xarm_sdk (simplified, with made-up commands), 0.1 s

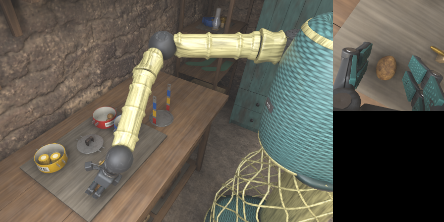R 797 160 46, 47 -12 -88, -25 -97 0, 65. Base. Camera 534 633 824, 2 -77 -63, -100 -6 4
arm.set_servo_cartesian([797.3, 159.7, 46.0, -179.7, -28.8, -14.6])
arm.set_gripper_position(492)
base.move(0.0, 0.0, 0.0)

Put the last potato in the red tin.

arm.set_servo_cartesian([796.8, 160.2, 45.6, -179.7, -28.8, -14.6])
arm.set_gripper_position(242)
base.move(0.2, 0.0, 0.0)
